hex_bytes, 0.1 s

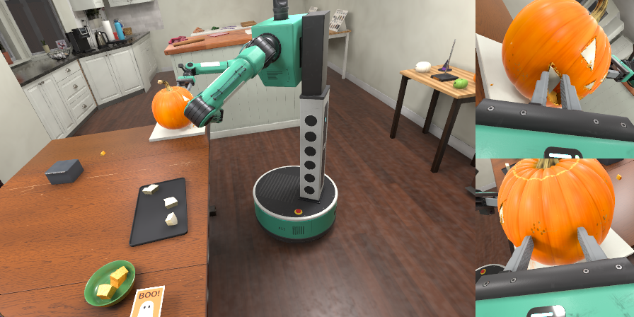R -426 516 1677, -24 42 -87, -96 1 27, 70. L -348 565 1451, -79 4 61, 49 -54 68, 19. Base. Camera 1489, -7 54 84, 99 12 0

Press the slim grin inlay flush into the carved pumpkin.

8008008008008008005D18037FF7F77E682B857D79800800800
